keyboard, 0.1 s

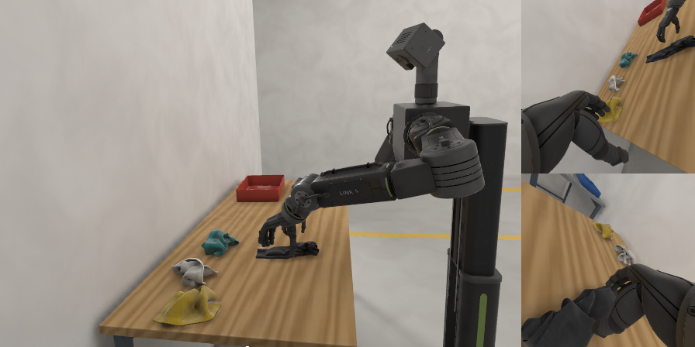R 109 579 1446, -7 100 -5, -86 -9 -50, 60, tips 12 3 104, 18 75 105, 3 76 105, -11 76 102, -23 77 91. L 30 404 915, -6 100 6, 68 8 -73, 66, tips 12 0 104, 18 -78 105, 4 -79 105, -11 -79 102, -23 -80 90. Base. Camera 676, -1 22 98, 100 6 0

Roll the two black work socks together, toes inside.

R> d5 w1 k1 j1 z2 index 0 1 0 middle 0 1 0
